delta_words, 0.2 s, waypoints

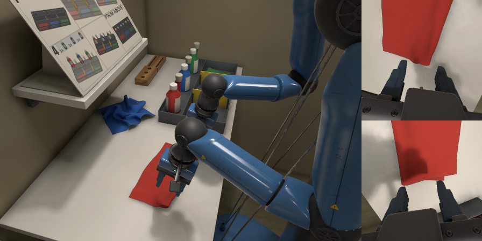R 61 614 692, -22 97 7, -92 -23 33, 51. L -14 614 481, -22 97 9, 92 24 -33, 51. Base. Camera 704, 2 62 79, 100 -3 0

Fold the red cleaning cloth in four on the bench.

R left 28 up 10 away 8 tipnear 1 ccw 7 tipright 4 open 3 L left 4 up 10 away 4 ccw 6 tipright 4 open 3 B500500500
